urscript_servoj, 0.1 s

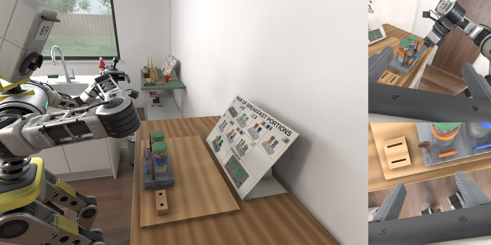R joints 103 34 -87 124 -95 99 107, 389 -106 175, 35 -11 -93, -32 -95 0, 80. L joints 41 40 -3 98 -50 89 -40, 409 183 312, -8 -99 -7, -99 7 8, 110. Torso joints 397. Base. Camera 226 -802 544, 47 77 -44, 86 -51 2
servoj([1.8046, 0.5854, -1.5175, 2.1587, -1.6651, 1.7284, 1.8714]) # right
rq_move(70) # right
servoj([0.7128, 0.7060, -0.0451, 1.7179, -0.8648, 1.5468, -0.6997]) # left
rq_move(0) # left
set_torso([0.397])
set_base([0.000, 0.000, 0.0000])

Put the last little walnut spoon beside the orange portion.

servoj([1.8060, 0.5837, -1.5149, 2.1571, -1.6585, 1.7321, 1.8725]) # right
